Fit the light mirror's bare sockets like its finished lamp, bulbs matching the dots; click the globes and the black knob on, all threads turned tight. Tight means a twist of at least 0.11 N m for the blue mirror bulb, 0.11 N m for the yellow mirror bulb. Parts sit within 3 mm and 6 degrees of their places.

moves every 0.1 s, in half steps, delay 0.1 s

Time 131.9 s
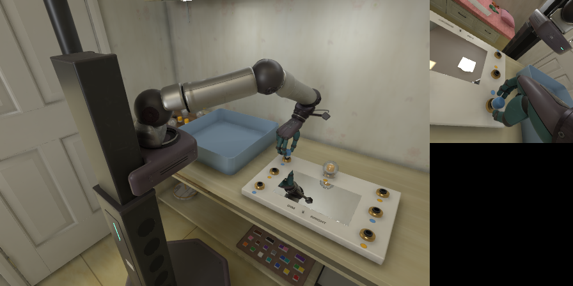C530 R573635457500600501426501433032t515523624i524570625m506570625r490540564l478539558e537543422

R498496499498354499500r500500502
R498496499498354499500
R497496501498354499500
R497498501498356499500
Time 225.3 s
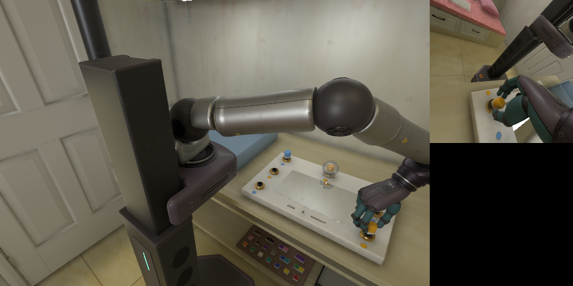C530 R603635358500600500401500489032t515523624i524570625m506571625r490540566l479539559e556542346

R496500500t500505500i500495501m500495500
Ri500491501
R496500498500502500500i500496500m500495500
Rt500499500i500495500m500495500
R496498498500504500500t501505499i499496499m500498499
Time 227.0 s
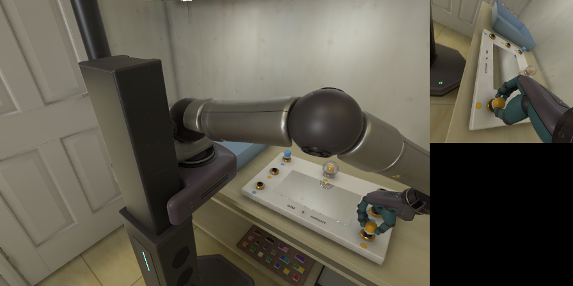C530 R603635358500600499480501598017t514529624i524561625m505562624r490541557l479541552e536536324

R499498502503646499500
R499498502503644499500t503517495i498491497m501494498r500501499l500501499
R499498502503644499500t503516495m500495498r500502499
R500500500500644500500t503518495m500494498
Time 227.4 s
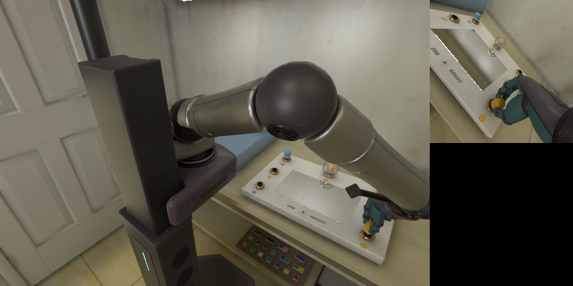C530 R603635359500600500548500588018t514529624i524561625m506562625r490541556l478542551e526527322

R499500502500644500500t503521493i498490496m500493497
R499500502498644499500t504525491i498488495m500491496
R498500499498644499500t505526491i498488496
R499498497496640498500t506527490m500490496e581436664
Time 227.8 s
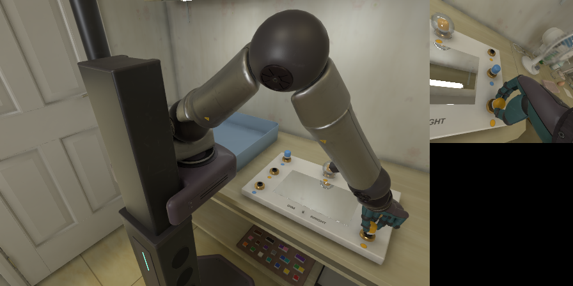C530 R603635359499600501596500528018t513528624i524560625m506562624r490543556l478542551e527513332

R499498497496636498500
R499498497496634500500e572476654
R499498497497632501500
R499498497497634501500t505525491m499491496e555514594
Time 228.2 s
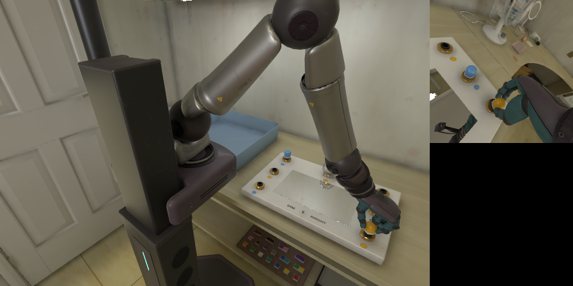C530 R604635358501600501589500454017t514529624i524560625m506562624r490543556l478542551e539505356

R499498497499638502500
R498498499499642502500t505524492i498490496m500493497
R497498501501644503500t504523493m500494498
R496498503501644503500i498491497
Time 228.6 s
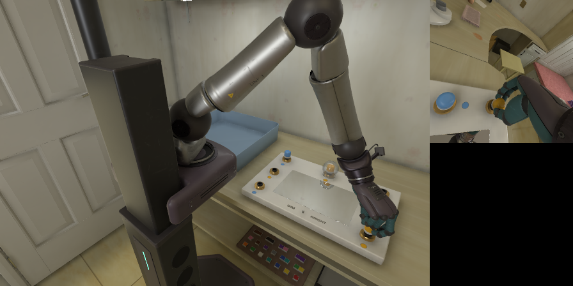C530 R604635358502600500533500406018t515528624i524559625m506561624r490543556l478542551e548508368

R496500503501644503500t504522493
R496500503501644503500i498492497m500495497
R497500501502644501500t504521494
R497500501502644501500m500495498
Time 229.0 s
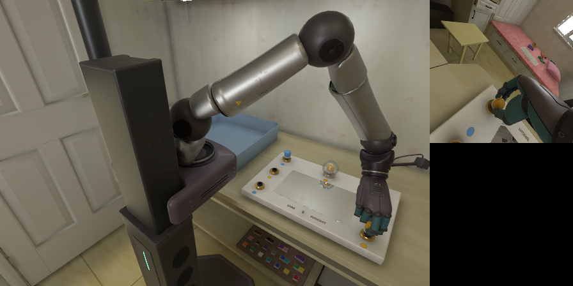C530 R603635358501600500446500416018t515528624i524560625m506561624r490543556l478542551e557521369

R499500502502642501500t504524492i498490496m500494497e519580437
R499500502502642501500t504526491i498489496m500493497e504588402
R497500501502644501500e484592372
R497500501502644501500t504527490i498487495m500491496e465594357
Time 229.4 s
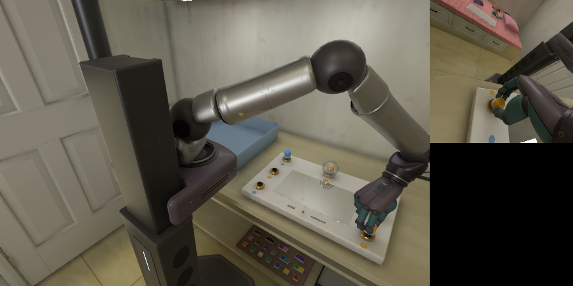C530 R603636358501600499405500469018t515528624i524561625m506561624r490543556l478542551e559530361

R498500499502646501500e444588353
R498500499503646499500e425578354
R498500499503646499500e409560363
R498498499503618499500
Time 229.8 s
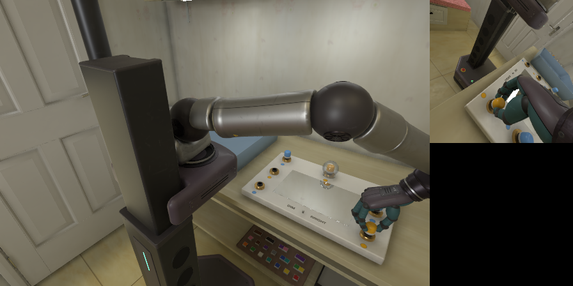C530 R603636358500600499411500546017t515528624i524560625m506561624r490543556l478542551e552543339

R498498499502576501500
Rt506526491i497489497
hold
Rt506525491i498490496m499492497
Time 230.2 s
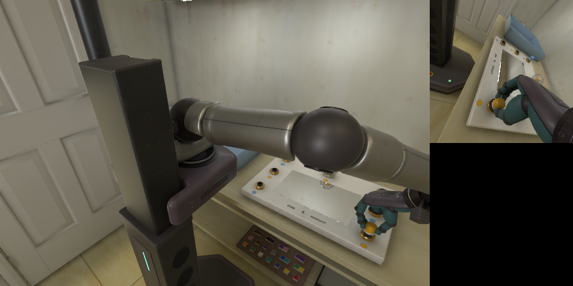C530 R603636358499600500445500583017t513528624i524560625m506562624r490543556l478542551e543547327

Rt506523492i498490496m499493497
Rt506520494i499492497m500494498
R500498500t503510498i499496499m500497499
R500498500499498497500t500499500i500500501m501500500
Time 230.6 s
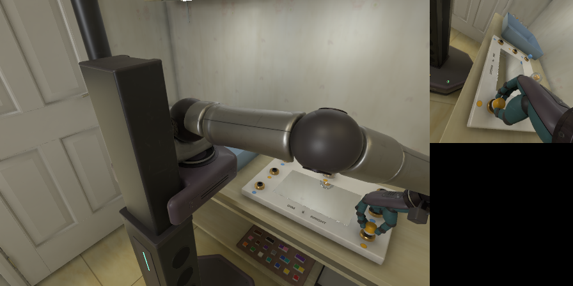C530 R603636358499600500447499585018t513528624i524560625m506562625r490543556l478542551e542547326

R501498498499490497500t500498500i500502500m500502500
R501500498499480497500t500497500i500504500m500504500
R503500499499450497500t501495500i500510500m500508500r500498502l500499502
R502500501501412498500t501497500i500508500r500499504l500499503
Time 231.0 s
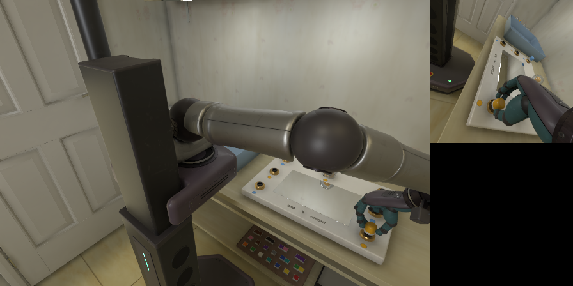C530 R603635358500600500438500578027t513524624i524566626m506567625r490542556l478542551e544548328

R502500501500380500500t501499500m500503501r500497505l501498506
R502500501500364500500t501501500r500499506l500499504
R500498500498356499500m500499500l500500503
R499498502498354499500r500501503l500500502
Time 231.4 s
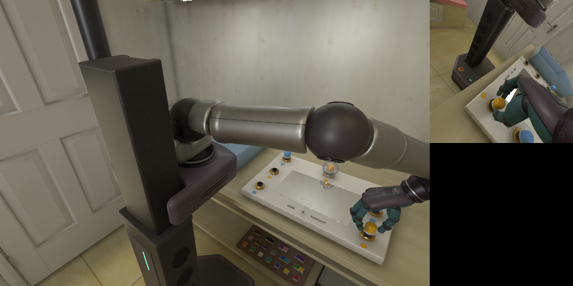C530 R603636358501600501402501521032t514523624i524570626m506570626r490540563l478540557e552548338

R499498502497352501500r500500502
R500498500497352501500r500500502e509458530
R500496500499352502500m500501500l501500501
R500496500499352502500
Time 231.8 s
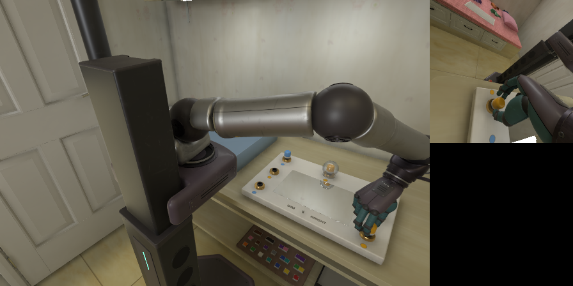C530 R603636358501600501417501444032t515523624i524570626m506570625r490540566l478540558e554542343

R499496502497354501500l500499501
R499498502498354499500l500499501e463436484
R496498503500354500500
R496498503500354500500
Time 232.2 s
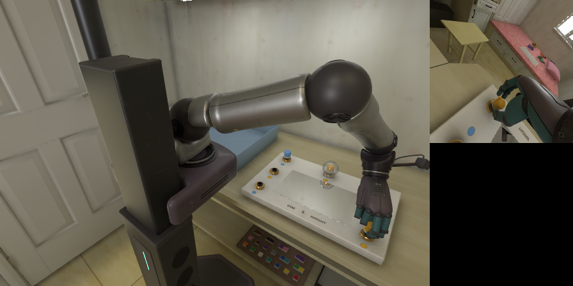C530 R603636358500600500474500404032t515523624i524570626m506571625r490540566l479539560e551534343

R496498503500352500500e430442452
R496498503498352499500
R495498502498354499500
R495498504498354499500e425434475
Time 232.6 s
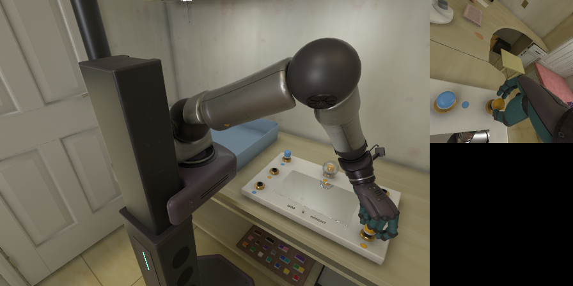C530 R604636358500600500560500420032t515523624i524570626m506571625r490540566l479539560e538522335

R494498503500354500500e432436487
R494498503500354500500
R493498501500354500500
R494498499500354500500
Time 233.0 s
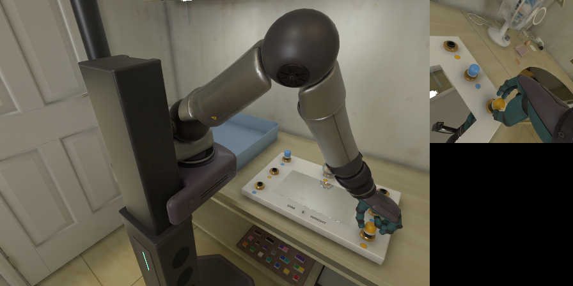C530 R604636359500600500599500489032t515523624i524570626m506571625r490540566l479539560e529514333

R495498497500354500500e491504488
R496498495500354500500
R496498495503354499500
R498498495502352501500e547552498
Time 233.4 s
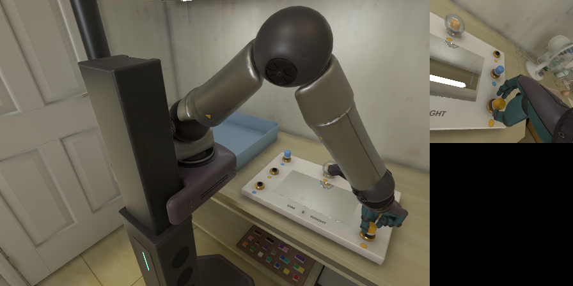C530 R603636359500600499583500556032t515523624i524570626m506571625r490540566l479539560e528514331

R497498494502354501500
R498498495500354500500
R500498496500354500500
R502498496499354502500
